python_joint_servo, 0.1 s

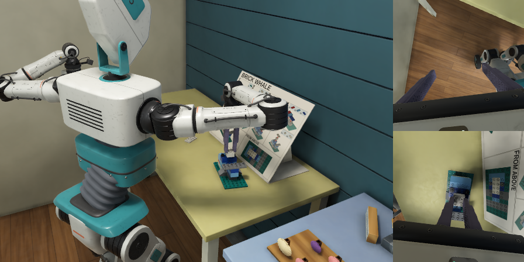R joints 104 60 -105 116 -86 84 9, 407 -270 896, 0 0 -100, 71 -70 1, 24. L joints 113 112 -88 134 -79 113 -155, 219 439 973, 0 0 -100, 0 -100 0, 128. Torso joints 323. Base. Camera -633 -813 1569, 74 50 -45, 57 -82 1
right.servo_j([1.810, 1.052, -1.834, 2.026, -1.494, 1.472, 0.165])
right.gripper.move(0.024)
left.servo_j([1.979, 1.949, -1.533, 2.344, -1.376, 1.972, -2.709])
left.gripper.move(0.128)
torso.move(0.323)
base.move(0.000, 0.000, 0.000)

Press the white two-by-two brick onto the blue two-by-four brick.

right.servo_j([1.796, 1.049, -1.839, 2.023, -1.506, 1.460, 0.165])
right.gripper.move(0.000)
